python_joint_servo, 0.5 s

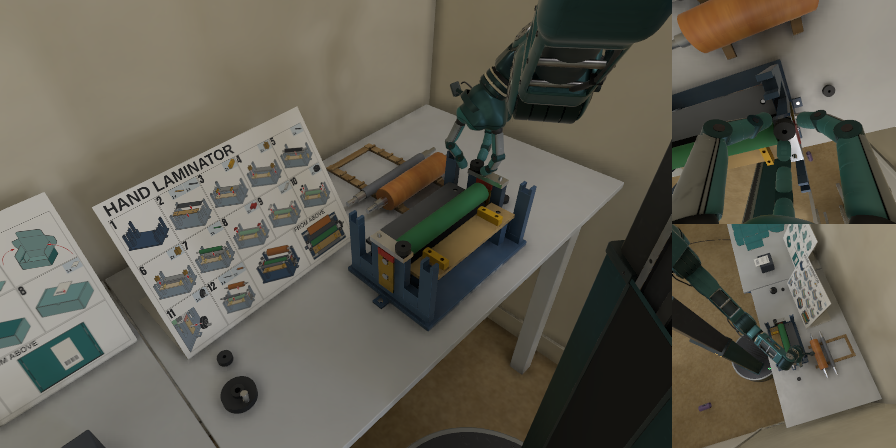R joints 109 38 48 39 -94 78, -10 -482 153, 0 0 -100, -99 12 0, 35, tips 0 -25 152, 23 13 152, -22 13 153. Torso joints 828. Base. Camera 253 296 695, 3 -75 -66, -100 2 -7
arm.servo_j([1.896, 0.670, 0.834, 0.681, -1.648, 1.363])
arm.gripper.move(0.035)
arm.move_thumb(0.000, -0.025, 0.152)
arm.move_index(0.023, 0.013, 0.152)
arm.move_middle(-0.022, 0.013, 0.153)
torso.move(0.828)
base.move(0.000, 0.000, 0.000)

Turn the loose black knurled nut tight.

arm.servo_j([1.896, 0.672, 0.831, 0.680, -1.647, 1.367])
arm.gripper.move(0.014)
arm.move_thumb(0.000, -0.016, 0.152)
arm.move_index(0.015, 0.009, 0.152)
arm.move_middle(-0.015, 0.009, 0.152)
